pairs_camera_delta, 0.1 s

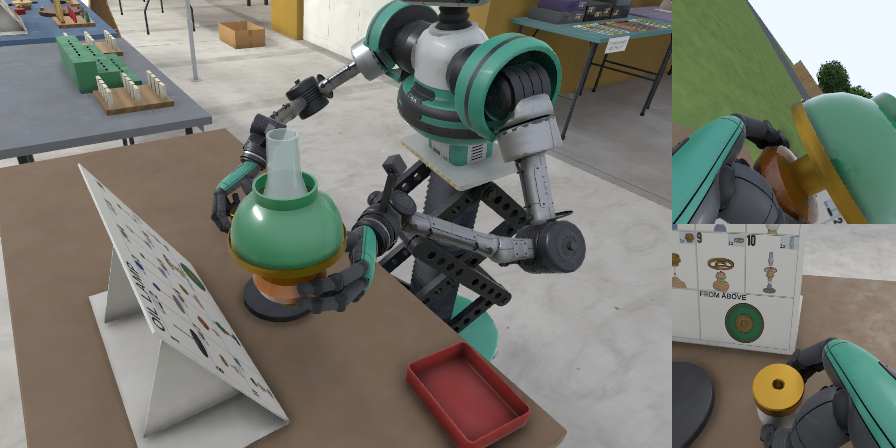R -195 5 990, 21 98 2, -91 21 -36, 35, tips 16 20 124, 24 70 125, 6 71 125, -10 43 56, -22 41 51. L -49 57 593, -92 13 -37, -37 -55 74, 80, tips 13 3 125, 23 -91 126, 5 -93 125, -8 -30 77, -22 -42 51. Base. Camera 618, 5 -84 -55

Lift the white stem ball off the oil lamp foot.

R: position x=-2 y=+18 z=+15 rotation rx=+0.0 ry=+0.0 rz=+0.1 grip=-15 thumb thumb_x=+3 thumb_y=+22 thumb_z=-5 index index_x=-1 index_y=-11 index_z=-3 middle middle_x=+0 middle_y=-11 middle_z=-4 ring ring_x=+0 ring_y=+0 ring_z=+0 little little_x=+1 little_y=+0 little_z=+1 | L: position x=+1 y=-2 z=-1 rotation rx=-0.1 ry=-0.1 rz=+0.1 grip=-15 thumb thumb_x=+6 thumb_y=-47 thumb_z=-3 index index_x=-1 index_y=+21 index_z=-1 middle middle_x=+1 middle_y=+24 middle_z=-3 ring ring_x=+0 ring_y=-1 ring_z=+3 little little_x=+0 little_y=+0 little_z=+0 | base forward=+0 left=+0 turn_left=+0.0
